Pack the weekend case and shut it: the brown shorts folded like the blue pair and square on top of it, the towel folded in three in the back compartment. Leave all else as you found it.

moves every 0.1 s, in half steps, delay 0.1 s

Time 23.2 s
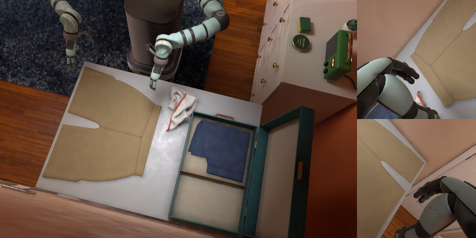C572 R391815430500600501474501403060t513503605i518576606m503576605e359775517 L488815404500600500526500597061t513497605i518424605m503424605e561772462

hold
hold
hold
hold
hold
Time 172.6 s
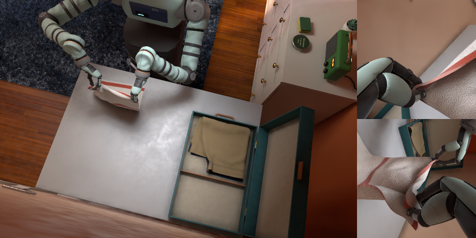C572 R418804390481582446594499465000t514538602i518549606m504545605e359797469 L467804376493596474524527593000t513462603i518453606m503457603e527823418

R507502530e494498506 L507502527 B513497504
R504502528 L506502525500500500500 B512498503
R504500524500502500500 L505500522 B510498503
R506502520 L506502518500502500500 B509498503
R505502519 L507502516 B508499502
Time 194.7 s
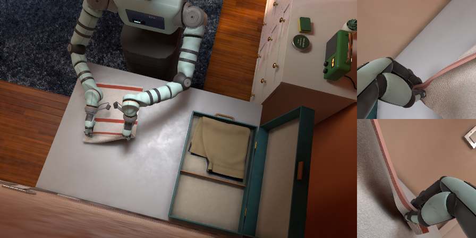C572 R406861348490582443486442420000t513531605i518543606m504542606e383840460 L456844345500600500512500599000t513462603i518454605m503457603e522818407

hold
R502498508502498501500 L502504508497500501500
R502494515 L504506516496500500500
R501490522503500499500 L505508522493500500500
R502488524503498499500 L503510525490500501500
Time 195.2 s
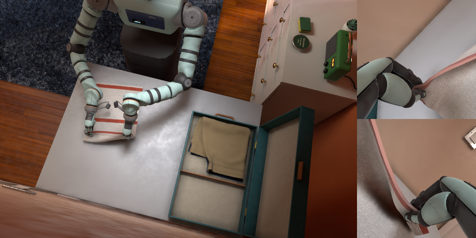C572 R407861350490582444487443419000t513531605i518543606m502540606e382839461 L456844346500600498512502599000t513462603i518454605m503457603e523819407

R502488527504498500500 L505512531487500502500e517516506
R503488530504498500500 L505512534487500502500
R504486533504496500500 L505514534487500502500
R504486533505496499500e475486510 L505514534487500502500
R502486532505498499500e476486509 L505514534487500502500
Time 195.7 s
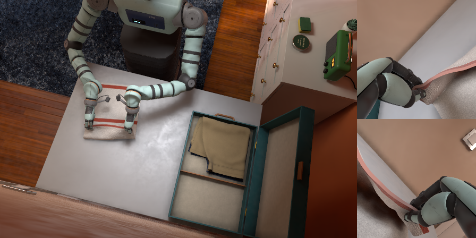C572 R407857357492584447488446417000t513531605i518543606m502540606e377839466 L457847354498599486512514598000t513462603i518453605m503457603e529826411

R502488532504498500500 L505516534487500502500
R502490532504498500500 L504516533487498502500
R504494533505498499500 L504516533487500502500
R504502533 L505516534490500501500
R504506533 L506518532490500501500
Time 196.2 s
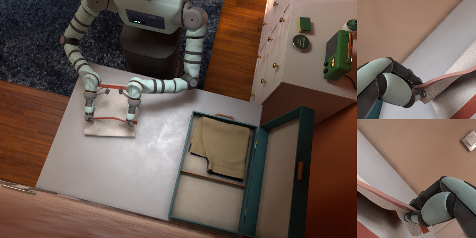C572 R407853366494587451490450414000t513531605i518543606m502540606e372838470 L458851363497597474512526596000t513462603i518453606m503457603e533833416

R504512533502500501500 L505518531490500501500e511512509
R504514533503500499500 L505520531493500500500
R504516533 L505520531493500500500
R504516533 L503518530490500501500
R504516533502500501500e491498518 L503518530490500501500
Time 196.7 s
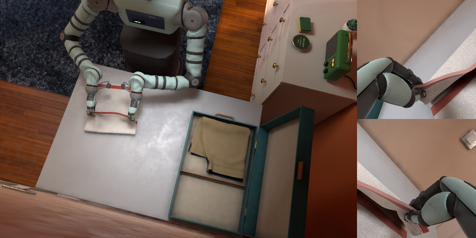C572 R408856375494587452490452413000t513531605i518543606m503540606e371841478 L459855371496594466511534593000t513462603i518453606m503457603e537838420

R504514533 L505518531492500502500
R503514530503500499500 L505518526492500502500
R503512525 L504516524493500500500
R504512521 L502512520495500501500
R504508516 L502512515t504475486
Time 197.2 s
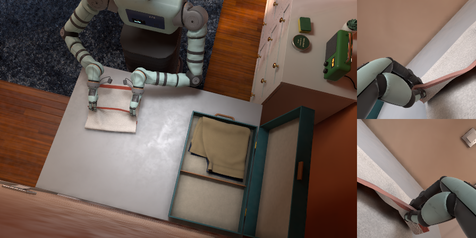C572 R409860384494588453489453412000t513531605i518543606m503540606e370842485 L460860379495590458511543590000t513462603i518453606m503457603e539843426

R501506510 L502508508497500501500
L502502504
R502502501
hold
hold
Le498490487
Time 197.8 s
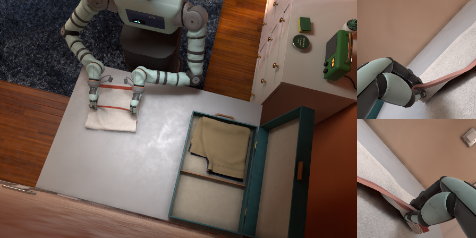C572 R409861386494588453489453412000t513531605i518543606m503540606e370842487 L460861380495590456511544589000t513462603i518453606m503457603e539844426

Le500470465
Le503448445
L502502501e500434439
Le494430440
Le490430447
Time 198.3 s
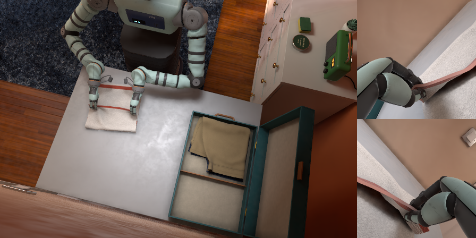C572 R409861386494588453489453412000t513531605i518543606m503540606e370842487 L460861380494589456511545589000t513462603i518453606m503457603e540834417

Le492452467
hold
hold
hold
Rt504533483i497478489m502491494 Lt503477487i498521490m501505497
